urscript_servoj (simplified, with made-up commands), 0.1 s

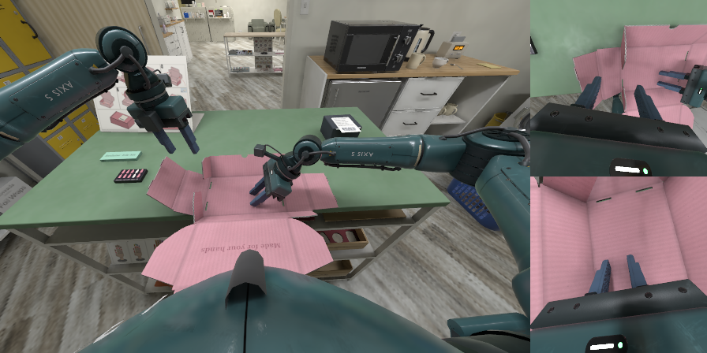R joints 83 36 -99 104 -79 44 -33, 431 1 878, -1 63 -78, 100 2 1, 30. L joints 87 41 -69 94 -87 102 38, 489 176 1021, 2 -15 -99, -26 -96 13, 60. Torso joints 358. Base. Head -4 45. Camera 108 -6 1288, 70 -5 -71, -7 -100 0
right: servoj([1.4513, 0.6332, -1.7222, 1.8122, -1.3721, 0.7677, -0.5690])
right: rq_move(185)
left: servoj([1.5223, 0.7171, -1.2089, 1.6372, -1.5127, 1.7721, 0.6670])
left: rq_move(117)
set_torso([0.358])
set_base([0.000, 0.000, 0.0000])
set_head([-0.0736, 0.7922])

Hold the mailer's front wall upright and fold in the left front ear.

right: servoj([1.4407, 0.6218, -1.7391, 1.7986, -1.3909, 0.7649, -0.5652])
left: servoj([1.5089, 0.6362, -1.2053, 1.5175, -1.5447, 1.7168, 0.3429])
set_base([0.000, 0.000, 0.0003])
